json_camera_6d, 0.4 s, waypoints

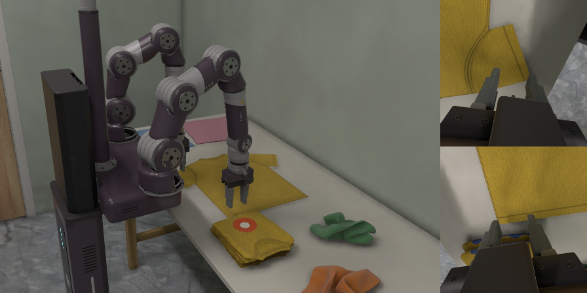R 55 184 1547, -3 91 42, 87 -19 46, 45. L -169 85 1748, -3 91 42, -87 18 -46, 45. Base. Camera 1648, 3 -91 -42
{"right": {"position": [0.055, 0.184, 1.547], "rotation": [-0.498, -0.376, 0.782, 0.867, -0.189, 0.461], "gripper": 0.045}, "left": {"position": [-0.169, 0.085, 1.748], "rotation": [0.492, 0.379, -0.784, -0.870, 0.179, -0.459], "gripper": 0.045}, "base": [0.000, 0.000, 0.000]}

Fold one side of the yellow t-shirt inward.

{"right": {"position": [0.051, 0.191, 1.547], "rotation": [-0.493, -0.377, 0.784, 0.869, -0.188, 0.457], "gripper": 0.039}, "left": {"position": [-0.171, 0.090, 1.751], "rotation": [0.495, 0.378, -0.782, -0.868, 0.180, -0.463], "gripper": 0.040}, "base": [0.000, 0.000, 0.000]}
